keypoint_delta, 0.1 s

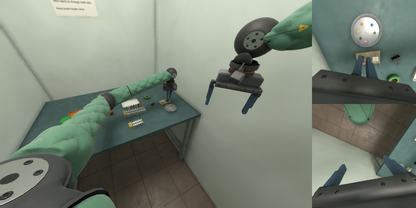R 252 240 320, 0 100 0, -89 0 45, 110. L 109 510 809, -2 100 4, -99 -2 -10, 12. Camera 1391, 0 59 81, 100 0 0

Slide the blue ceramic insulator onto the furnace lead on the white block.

R500500500500500500500499500 L514502462478493525475497536
